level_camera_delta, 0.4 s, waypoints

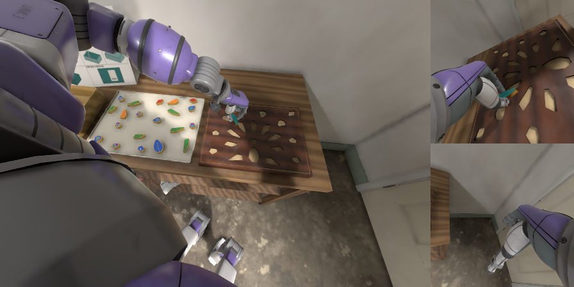R 478 176 -31, 0 100 0, 73 -1 68, 96, tips 15 -12 123, 21 106 124, 4 106 125, -13 107 122. L 76 445 350, -1 100 -1, -95 -1 -31, 4, tips 15 -33 124, 16 -61 125, 7 -45 63, -10 -43 56. Base. Head 37 62. Camera 518, 0 88 47, 100 0 0

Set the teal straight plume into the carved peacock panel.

R500500500500500500500 L575512494500542498496t502483494i502516494m500500500r500500500 B500500500 E499500
